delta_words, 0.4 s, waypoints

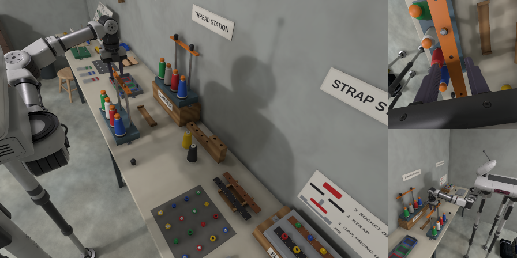R -338 532 970, 0 100 0, 84 0 54, 38. Base. Camera 830, 5 67 74, 100 -8 0

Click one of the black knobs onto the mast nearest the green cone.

R left 9 up 10 near 68 tipaway 0 B500500500
